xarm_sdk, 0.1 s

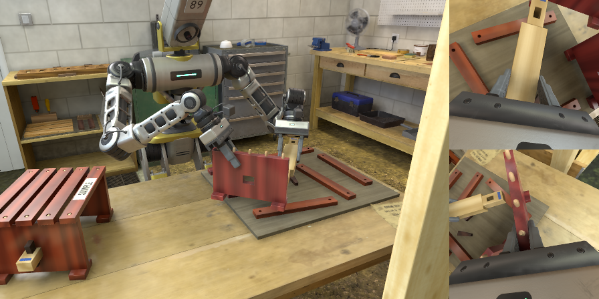R 525 11 180, 41 45 -80, 74 -68 0, 18. L 436 245 114, 40 -33 -86, -64 -77 0, 51. Base. Camera 1318 -362 580, -85 36 -38, 39 92 -2
right.set_servo_cartesian([524.9, 10.6, 179.6, -179.8, -37.3, 47.3])
right.set_gripper_position(138)
left.set_servo_cartesian([435.8, 245.5, 113.7, -179.8, -31.2, -39.8])
left.set_gripper_position(397)
base.move(0.0, 0.0, 0.0)

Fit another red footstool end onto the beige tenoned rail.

right.set_servo_cartesian([526.0, -5.7, 178.6, -179.3, -37.6, 39.0])
right.set_gripper_position(4)
left.set_servo_cartesian([434.0, 205.2, 125.7, -179.8, -31.2, -48.8])
left.set_gripper_position(320)
base.move(-0.1, 0.0, 0.0)
